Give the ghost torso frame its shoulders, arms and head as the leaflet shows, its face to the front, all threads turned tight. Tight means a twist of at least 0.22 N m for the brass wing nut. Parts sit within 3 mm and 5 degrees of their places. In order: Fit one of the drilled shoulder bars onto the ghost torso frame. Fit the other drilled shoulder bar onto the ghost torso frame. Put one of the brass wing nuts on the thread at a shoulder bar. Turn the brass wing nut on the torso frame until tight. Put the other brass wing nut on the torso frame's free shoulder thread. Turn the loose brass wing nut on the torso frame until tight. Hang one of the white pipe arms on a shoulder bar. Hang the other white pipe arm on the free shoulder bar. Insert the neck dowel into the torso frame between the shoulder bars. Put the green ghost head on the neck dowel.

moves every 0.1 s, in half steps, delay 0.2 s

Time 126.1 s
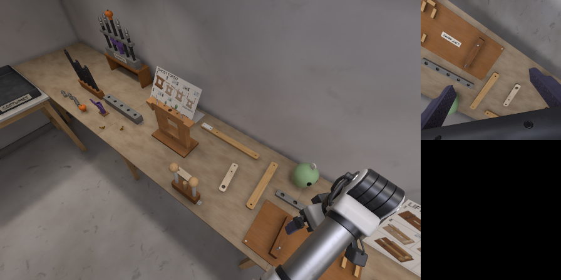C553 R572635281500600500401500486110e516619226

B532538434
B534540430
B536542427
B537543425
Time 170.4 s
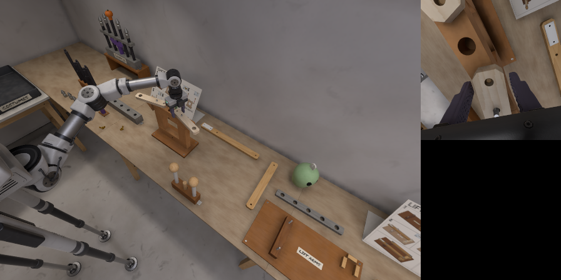C553 R462690441500600500577500564054e377642410

R417426521500490500500
R393440527500486500500
R380454533500486500500
R376464532500486502500
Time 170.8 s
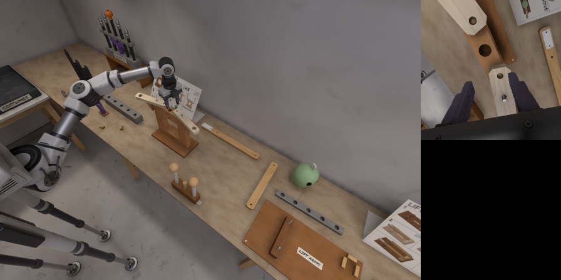C553 R447676445501600500572499569051e364635411

R372476531498486502500
R372486531498484500500
R371496535500484500500
R372500533500486502500e401502488
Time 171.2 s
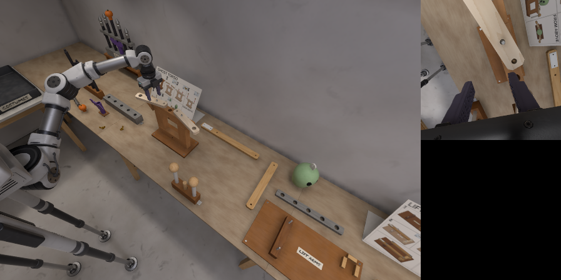C553 R424671450501600500566500575051e342630412

R372510533500486502500e403510486
R374524531500484502500
R380544531500482500500
R389562528500482500500
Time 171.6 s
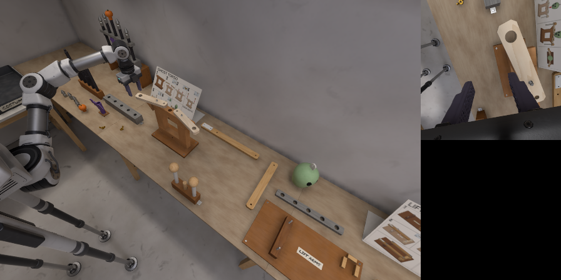C553 R398672457500600500557500582051e321631409

R404584525500482500500
R421600522498484502500
R437614519500484502500
R448620515500484500500
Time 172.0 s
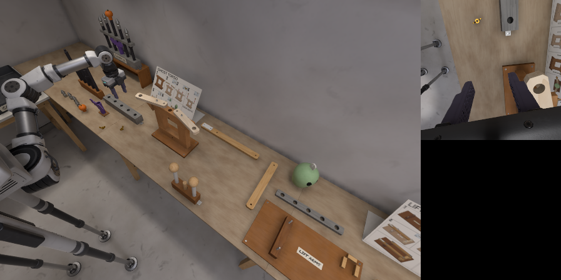C553 R375689463500600500545500589051e306638406

R453624512500486500500
R455624512500486500500
R457624512500486500500
R457624510500486500500
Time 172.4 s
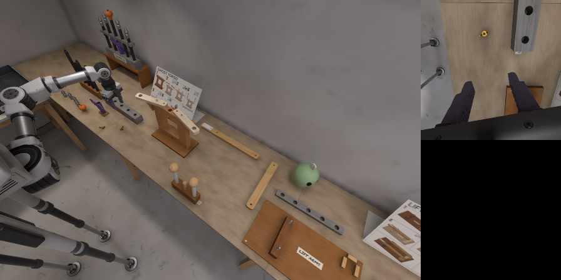C553 R366710465500600499537500593051e298649405

R457624510500486500500e476568496
R457622512502486500500
R468612508502488500500
R483596505500492500500
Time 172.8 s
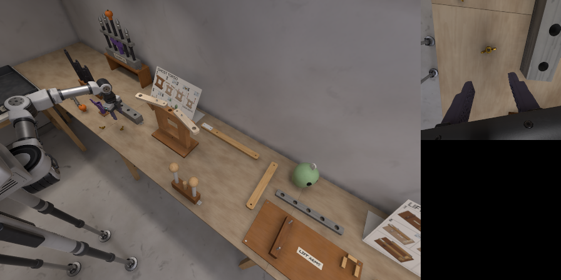C553 R357736467500600499527501596051e294663405

R496570501500496500500
R502544500
R502520500
hold
